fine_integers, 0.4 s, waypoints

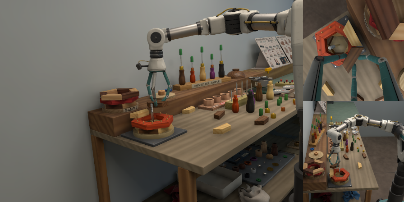R 656 -112 126, 4 2 -100, 39 -92 0, 35, tips 0 -31 199, 17 12 198, -16 12 199. Base. Camera -88 832 403, 62 -75 -22, -78 -62 -7
65617,-11239,12557,-30675,-6162,-716,3462,0,-3053,19892,1700,1201,19834,-1578,1194,19860,0,0,0

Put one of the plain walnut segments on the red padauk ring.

65712,-11267,11644,-30709,-6176,-1039,2003,0,-2161,19710,1473,653,19727,-1334,519,19733,0,-6,0
